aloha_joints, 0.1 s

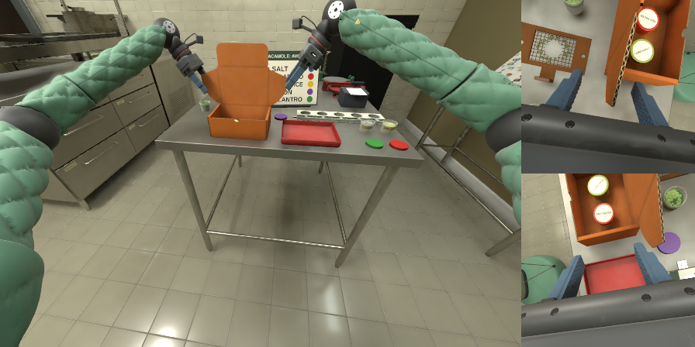R joints 95 31 -70 88 -70 82 -29, 840 -1 188, 1 56 -83, 100 -2 1, 69. L joints 92 47 -70 74 116 -93 -58, 915 318 144, 0 -57 -82, -100 1 0, 69. Torso joints 456. Base. Camera 149 13 346, 77 9 -63, 12 -99 0
[1.604, 0.813, -1.224, 1.288, 2.019, -1.617, -1.007, 0.62, 1.654, 0.544, -1.228, 1.533, -1.222, 1.427, -0.511, 0.63, 0.456, 0.000, 0.000, 0.000]

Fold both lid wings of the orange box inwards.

[1.603, 0.813, -1.224, 1.286, 2.020, -1.617, -1.010, 0.63, 1.610, 0.563, -1.165, 1.463, -1.169, 1.390, -0.603, 0.63, 0.456, 0.000, 0.000, 0.001]
